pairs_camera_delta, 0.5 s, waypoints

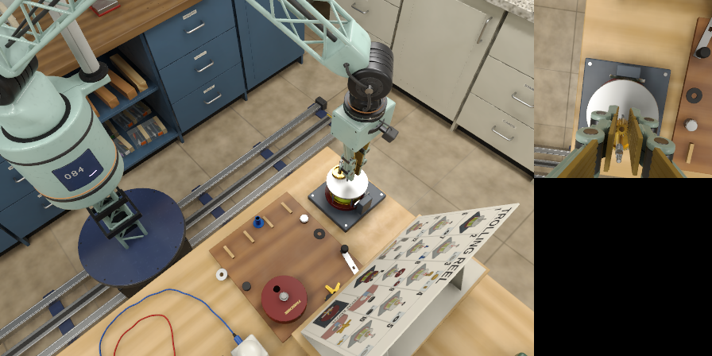R 226 -22 1077, 7 55 83, -76 57 -31, 14. Camera 1056, -7 -55 -83

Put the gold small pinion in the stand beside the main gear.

position x=+0 y=+2 z=+4 rotation rx=+0.0 ry=-0.2 rz=-0.4 grip=-6
